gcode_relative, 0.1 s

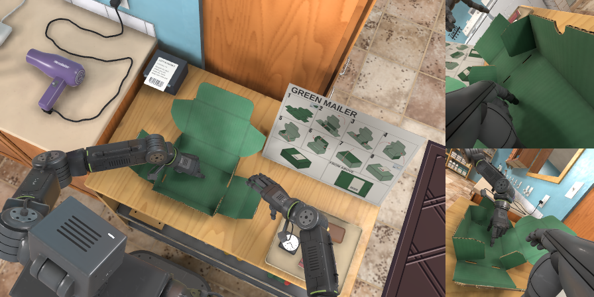R 444 -236 916, 0 36 -93, 44 84 32, 81, tips 13 -26 94, 17 104 94, 3 105 96, -10 106 92, -25 101 75. L 466 10 792, 11 0 -99, -15 99 -1, 57, tips 13 10 103, 13 -84 105, 5 -37 62, -8 -34 55, -18 -33 50. Base. Camera 86 -252 2230, 33 13 -94, 41 -91 2

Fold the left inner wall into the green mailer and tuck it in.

T1 G91 G1 X1.8 Y5.1 Z0.6 A1.4 B2.5 C-2.7 S80.6
T1 M100 (thumb) 0.1 -4.3 -2.8
T1 M100 (index) 0.0 3.0 -1.7
T1 M100 (middle) 0.1 1.6 -1.2
T2 G91 G1 X0.0 Y0.0 Z0.0 A0.0 B0.0 C0.0 S42.4
